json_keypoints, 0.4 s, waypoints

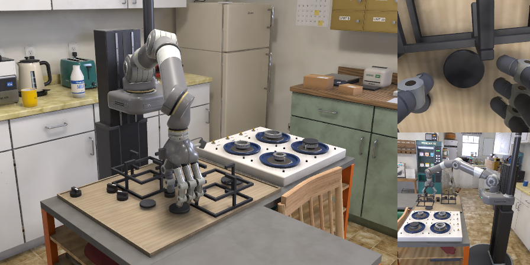R 710 -350 74, 1 0 -100, 99 -17 1, 76, tips 0 -50 176, 30 48 178, 0 49 178, -30 49 178. Base. Camera 1625 -1164 645, -68 67 -30, 70 71 0
{"arm": {"points": [709.1, -349.9, 193.8, 662.5, -341.6, 73.5, 756.9, -358.1, 74.0], "thumb": [0.0, -50.5, 175.9], "index": [30.3, 47.9, 177.8], "middle": [0.0, 48.7, 177.9], "ring": [-30.3, 48.5, 177.8]}, "base": [0.0, 0.0, 0.000]}

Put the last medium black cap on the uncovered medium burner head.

{"arm": {"points": [709.1, -350.9, 151.0, 662.2, -342.7, 30.8, 757.2, -359.2, 31.3], "thumb": [0.0, -50.9, 175.9], "middle": [0.0, 48.6, 178.4], "ring": [-30.3, 48.6, 177.7]}}
